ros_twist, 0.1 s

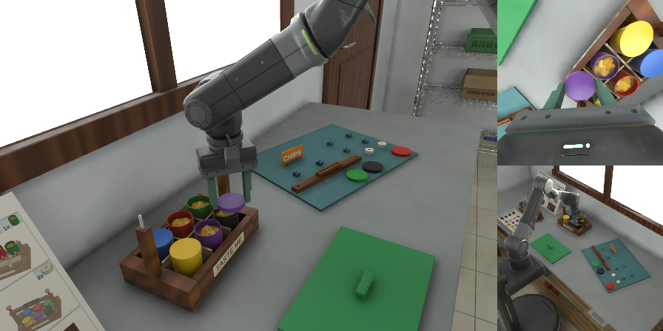R 669 111 127, 0 0 -100, 65 76 0, 59. Base. Camera 299 574 526, 50 -72 -48, -84 -54 -5

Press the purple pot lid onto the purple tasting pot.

twist: {linear: {x: 0.054, y: 0.163, z: -0.026}, angular: {x: 0.00, y: 0.00, z: 0.00}}
gripper: {position: 0.049}
cmd_vel: {linear: {x: 0.000, y: 0.000}, angular: {z: 0.00}}
